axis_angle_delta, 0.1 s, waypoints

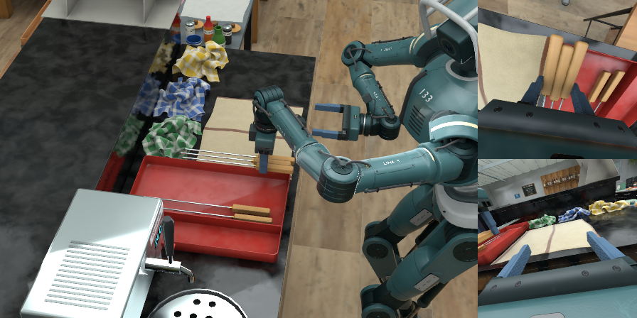R 385 -95 52, 100 1 1, 1 -100 0, 110. L 511 144 81, 2 0 -100, 0 100 0, 52. Base. Camera 372 1545 1359, 11 -73 -67, -99 -16 1

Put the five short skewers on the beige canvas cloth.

right position: 0.0 0.1 0.1
left position: -1.5 -4.7 0.0; rotation: -0.36 0.79 0.50 0.9; gripper: 1.3
base: 0.0 0.0 0.0
